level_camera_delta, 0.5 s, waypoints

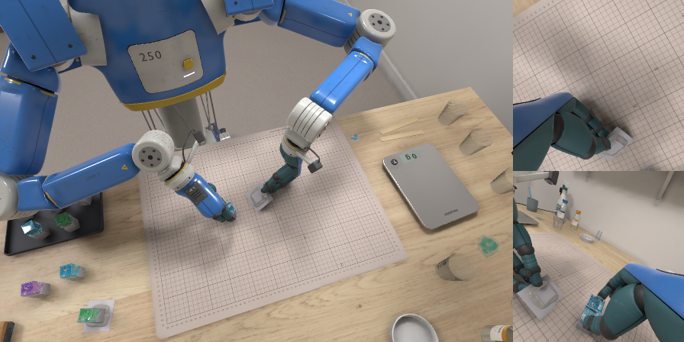R -56 648 235, 35 93 7, 53 -13 -84, 12, tips 15 29 124, 15 66 125, 7 45 62. L 42 664 299, -69 57 -44, -49 -82 -31, 0, tips 15 -40 125, 21 -52 125, 4 -53 125. Camera 698, 2 88 47, 100 -2 0

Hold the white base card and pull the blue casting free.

R500500500500500500510t500491500i500507500m500499508 L500500500500500500516t500509500i500490500m499491500
